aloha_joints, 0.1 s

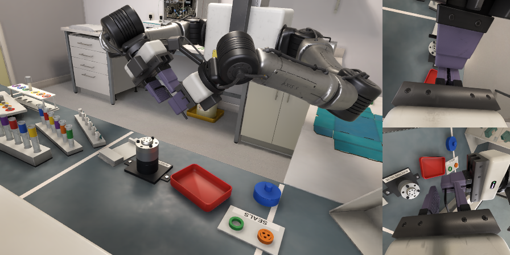R joints 85 16 -70 71 107 -71 49, 619 46 220, -3 71 -71, -3 71 71, 33. L joints 79 31 -65 81 107 -73 -42, 617 74 194, 3 -70 -71, -100 -4 0, 3. Torso joints 221. Base. Camera 1070 363 414, -78 -43 -46, -51 86 6
[1.381, 0.534, -1.140, 1.407, 1.859, -1.270, -0.734, 0.04, 1.486, 0.273, -1.220, 1.231, 1.875, -1.236, 0.862, 0.35, 0.221, 0.000, 0.000, 0.000]

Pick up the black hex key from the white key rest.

[1.381, 0.534, -1.140, 1.407, 1.859, -1.270, -0.734, 0.00, 1.486, 0.274, -1.220, 1.232, 1.875, -1.236, 0.861, 0.00, 0.221, 0.000, 0.000, 0.000]
